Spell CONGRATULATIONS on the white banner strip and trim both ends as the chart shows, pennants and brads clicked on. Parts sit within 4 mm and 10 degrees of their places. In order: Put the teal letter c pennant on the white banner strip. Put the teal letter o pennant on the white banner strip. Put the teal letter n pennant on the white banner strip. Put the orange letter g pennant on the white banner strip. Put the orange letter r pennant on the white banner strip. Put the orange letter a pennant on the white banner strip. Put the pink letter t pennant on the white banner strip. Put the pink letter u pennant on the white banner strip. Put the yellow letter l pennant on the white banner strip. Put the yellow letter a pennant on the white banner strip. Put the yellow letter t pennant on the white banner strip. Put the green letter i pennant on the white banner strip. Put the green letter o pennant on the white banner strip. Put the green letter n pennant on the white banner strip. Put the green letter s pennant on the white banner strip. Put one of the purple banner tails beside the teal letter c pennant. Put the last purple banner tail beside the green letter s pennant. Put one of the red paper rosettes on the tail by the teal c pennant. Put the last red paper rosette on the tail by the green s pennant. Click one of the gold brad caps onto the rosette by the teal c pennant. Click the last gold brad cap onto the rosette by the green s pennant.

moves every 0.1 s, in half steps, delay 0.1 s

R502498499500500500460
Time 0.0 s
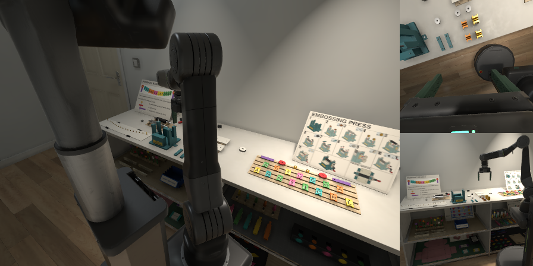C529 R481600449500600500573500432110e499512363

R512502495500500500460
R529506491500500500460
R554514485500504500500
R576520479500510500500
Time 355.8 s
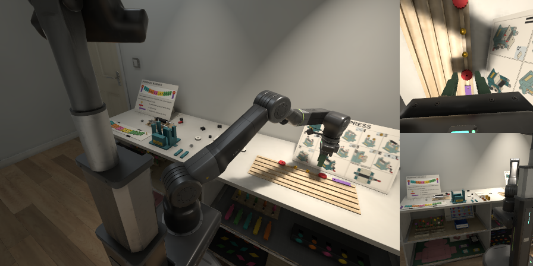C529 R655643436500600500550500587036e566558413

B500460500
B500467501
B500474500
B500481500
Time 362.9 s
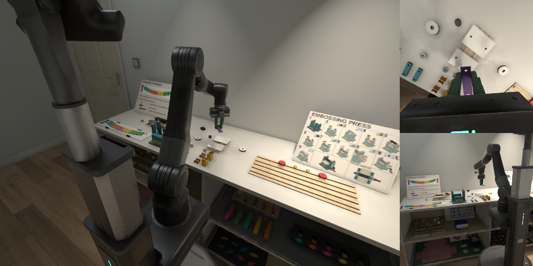C529 R526627502500600500598500518021e488523431

R404480549502528501500
R404480549501528502500
R404482551499526502500
R404482551499524502500
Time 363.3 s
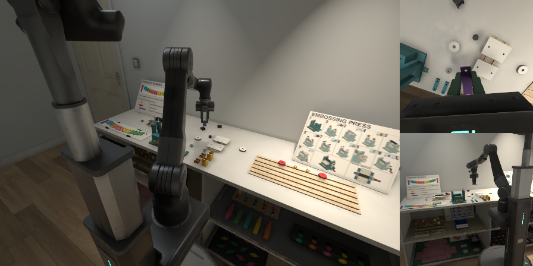C529 R505623513500600500600500497021e480524434

R404482549502524501500
R404482549502524501500
R405486551500524500500
R405490551499522502500
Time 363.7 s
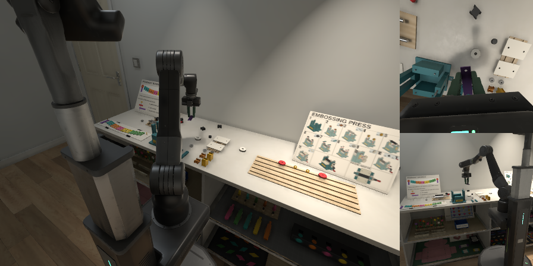C529 R484620525500600500598500478021e471527439

R404492551501520502500
R404494551502520501500
R405496551502520501500
R405498551502518501500
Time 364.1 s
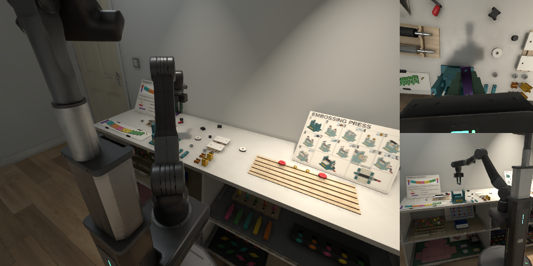C529 R463618537500600500593500462021e462534447

R403500544499514502500
R399504535499512502500
R398516524502508501500
R397530512502504501500
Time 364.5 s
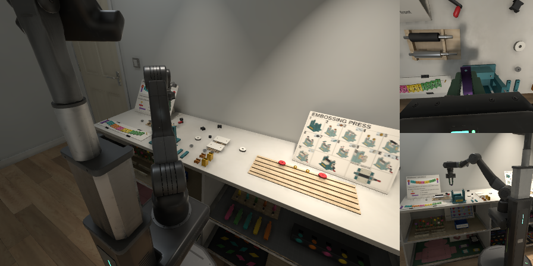C529 R441619547500600499588500452021e451545456

R404546501
R413558493
R421570485
R427576480
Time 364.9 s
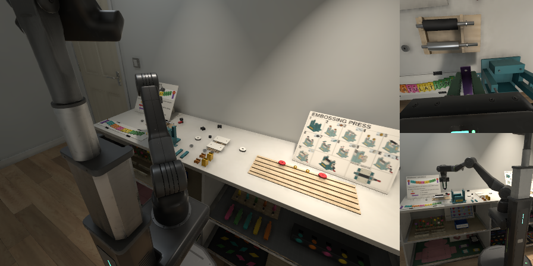C529 R420629548500600500587500450021e440553459

R432576477
R438570475
R454554479
R469536483
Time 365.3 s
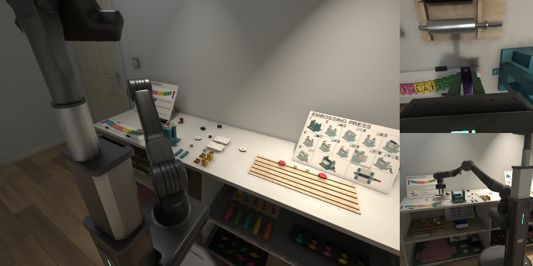C529 R404646544500600500587500450021e431558460

R486518490
hold
hold
hold
hold
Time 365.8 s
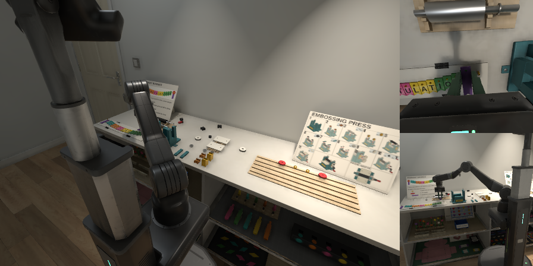C529 R400651542500600500587500450021e428560459

hold
R503496497
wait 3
R504502486
R509504473500502500500
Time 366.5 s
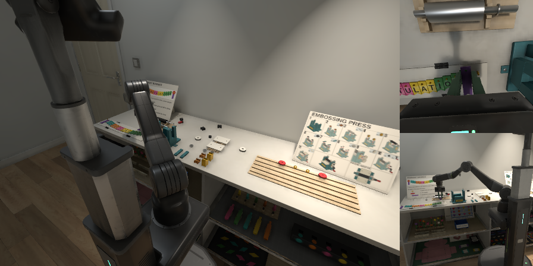C529 R401650542500600500587500450021e429560459

R513506460
R516510455
R512516462
R508518477
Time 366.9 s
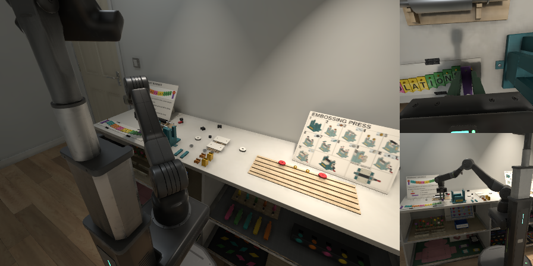C529 R403653535500600500586500449021e430554455

R503518490
R501516496
R501520498
R501522498
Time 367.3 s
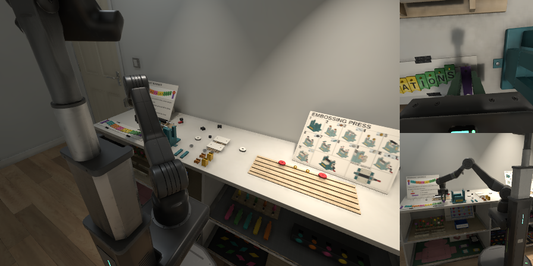C529 R404657532500600500586500449021e430553455

R501522498
R501516498
hold
R501500498
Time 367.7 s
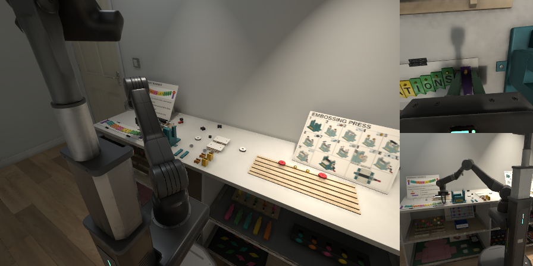C529 R404662532500600500586500449021e429555456

hold
hold
R501500498500500500510
R501500498500500500508
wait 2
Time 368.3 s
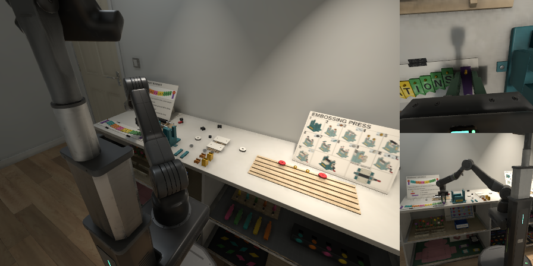C529 R404662532500600500586500449032e429556456

R501488498
R501470498
R502442499
R505416497
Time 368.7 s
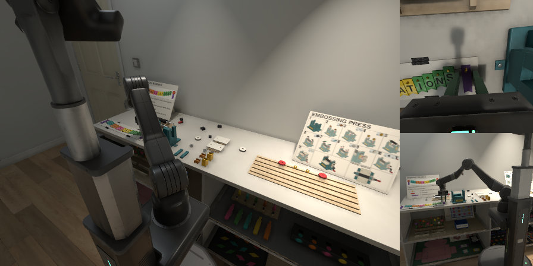C529 R404658532500600500586500449029e429554456

R507400496
R512392493
R519392493500500500522
R523400492
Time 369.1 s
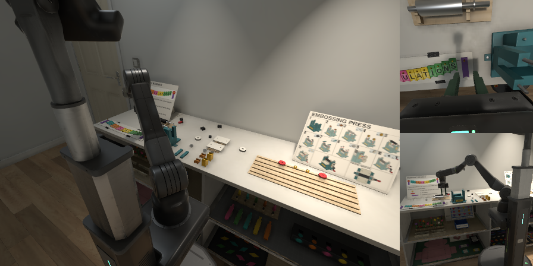C529 R406636531500600500586500449029e433546450

R523420490
R523444490
R537466485500502500500
R561480475500508500500
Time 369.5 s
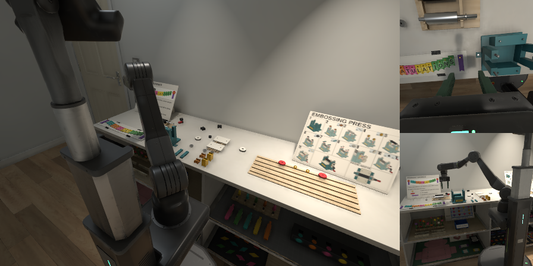C529 R411621530500600500586500449051e438539445

R584488467500512500500
R597492464500516500500
R604494462498520499500
R606496460499522498500
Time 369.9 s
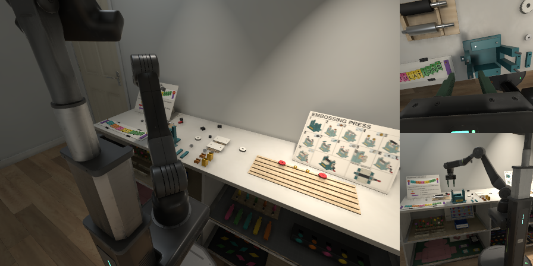C529 R430618523499600500581501441051e448530438

R606498460501524498500
R606498460500526500500
R606500460500526500500
R604502462500528500500
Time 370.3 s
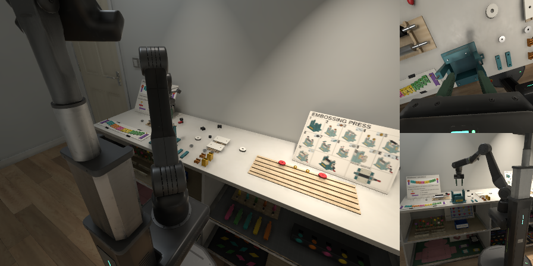C529 R453618515499600500568500427051e458523431

R604504460501530498500
R604506460501530498500
R604508460498532499500
R605510462498532499500
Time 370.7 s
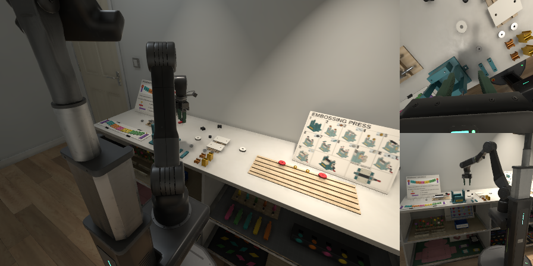C529 R476620506500600500550500413051e468519424

R605514462501532498500
R604516462501534498500
R602518461500534500500
R602520461500532500500
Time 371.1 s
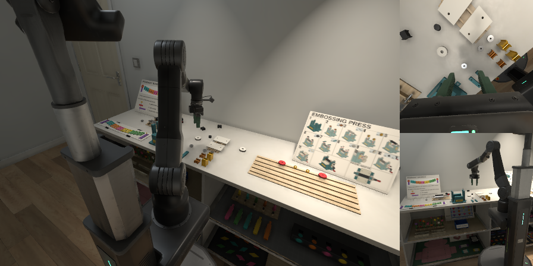C529 R499623498500600500526500403051e476518422

R602522461501532498500
R602524461499532498500
R602524461499532498500
R604522462501530498500
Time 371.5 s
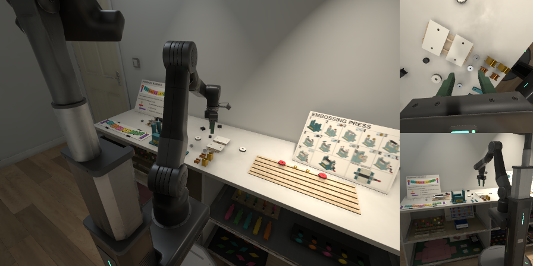C529 R521629490500600500502500400051e484518422

R602520461500530500500
R601522463500530500500
R601522463501528498500
R602522461501526498500
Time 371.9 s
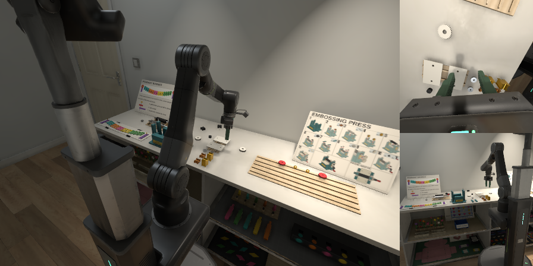C529 R544634482499600500479500402051e495521423

R602522461501524498500
R601522463501524498500
R601522463501522498500
R602522461498520499500
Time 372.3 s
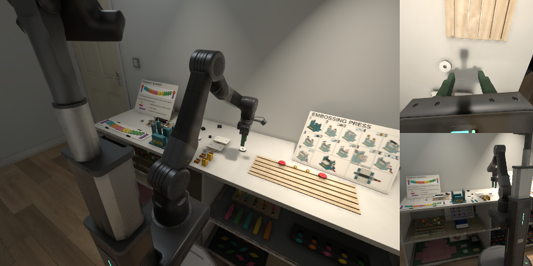C529 R566639474500600500461500408051e507525425

R600522461498516499500
R599522462501512498500
R599522462501508498500
R601522463
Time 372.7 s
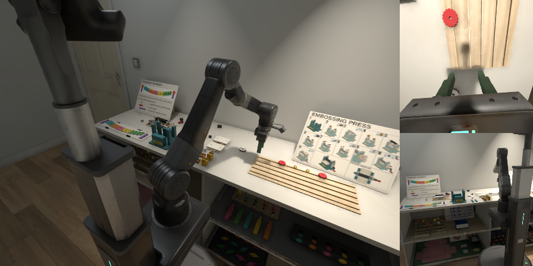C529 R589644466500600500451500413051e521532426

R599522464
R594520465
R579516469
R556512476
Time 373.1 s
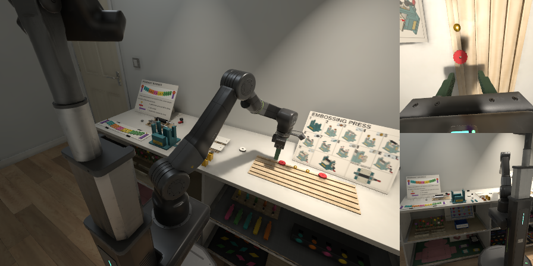C529 R610649458499600500450500413051e536542426

R533506486
R512502495
hold
hold
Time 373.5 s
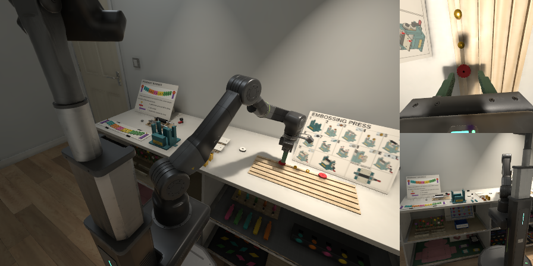C529 R617651456500600500450500413051e541547425

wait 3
R496498501
hold
R496498501
hold
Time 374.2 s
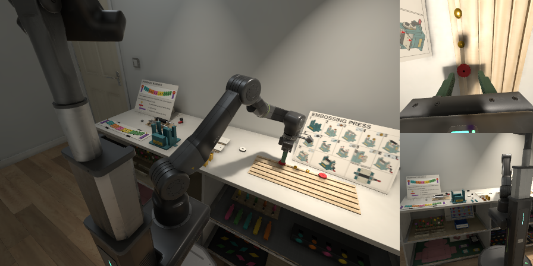C529 R616651456500600500450500413051e541547425

hold
R499514504500502500500
R502532509
R502538509500502500500
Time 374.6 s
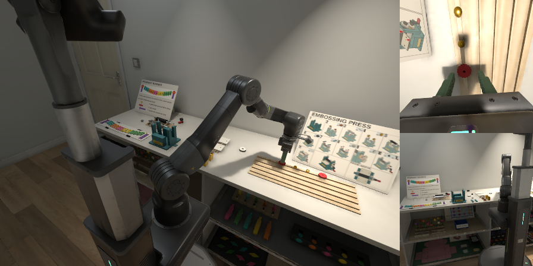C529 R616653457500600500450500414051e542547426

R499532504
R498518499
hold
hold
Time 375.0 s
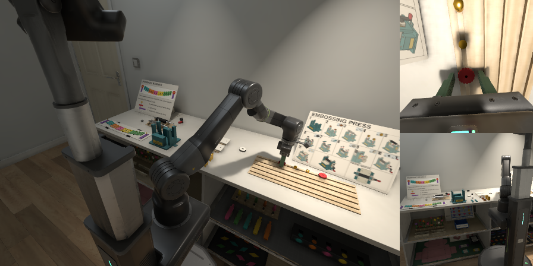C529 R617659458500600500449500414051e544551428

R496498499500500500460
R498498499500500500460
R498498499500500500460
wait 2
R498498499501500498463
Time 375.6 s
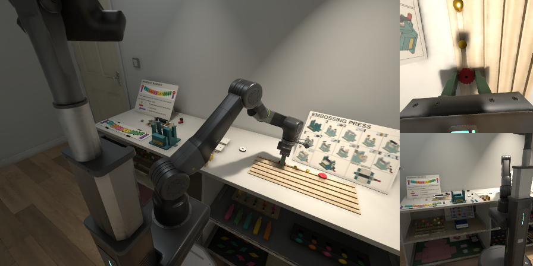C529 R617659457499600500449499414037e544551428

R498494499
R498480501500500500500
R498462499
R496444499
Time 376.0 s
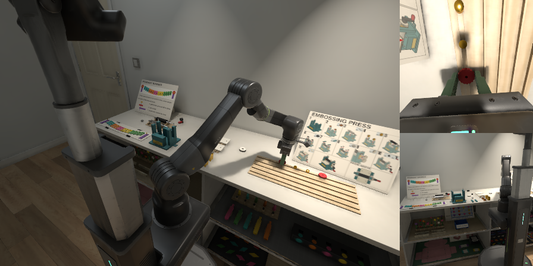C529 R617657458500600500449500414037e543550427

R496434499
R498440499
R498454499
R498476499
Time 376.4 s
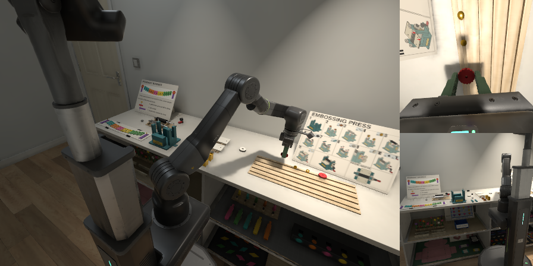C529 R617644458500600500449500414037e540545425

hold
hold
hold
hold
B500505500
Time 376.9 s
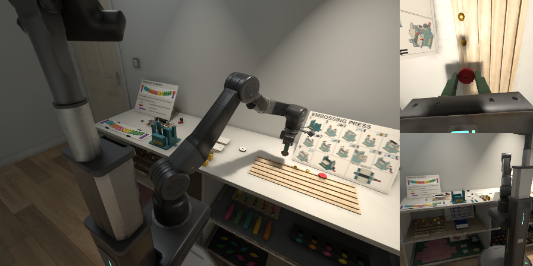C529 R617642458500600500449500414037e539544425

B500514500
B500524500
B500533500
B500541501
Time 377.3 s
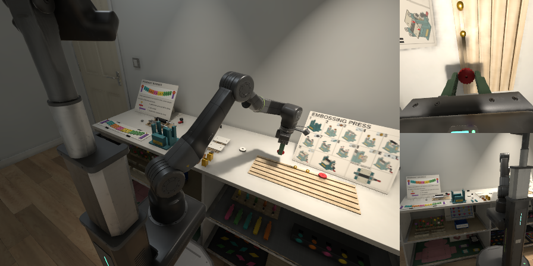C529 R610642461500600500449500414037e534544427

B500549501
B500555500
B500561500
B500565501
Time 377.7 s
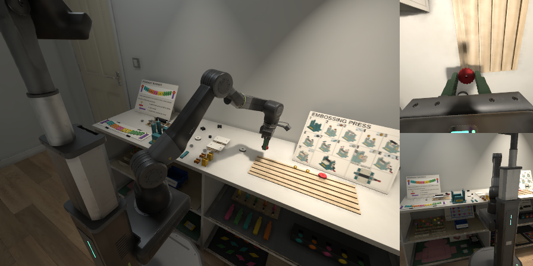C529 R591642473500600500449500414037e516544438

B501567501
B501567501
B500567500
B500566500
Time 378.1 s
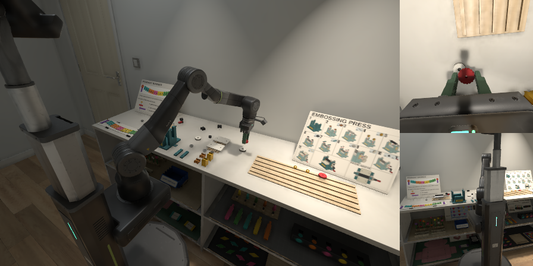C529 R566643488500600500450500414037e491544453

B500562501
B500557501
B500551500
B500545500
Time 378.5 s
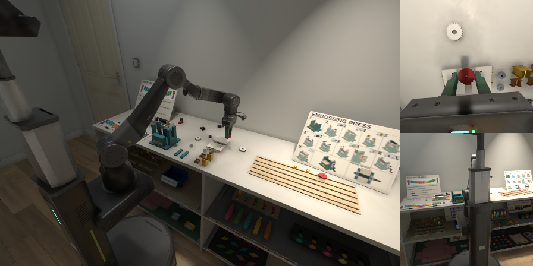C529 R542642501500600500450500414037e468544467

B500537501
B500527500
R501498498 B500517500
B500508500
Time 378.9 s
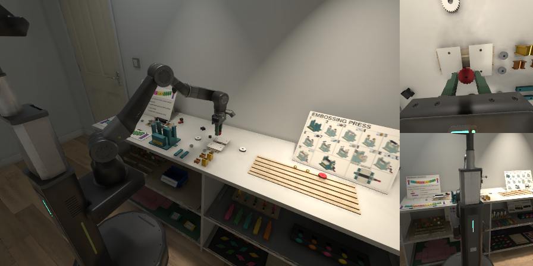C529 R529642509500600500450500414037e453544475

hold
hold
hold
hold
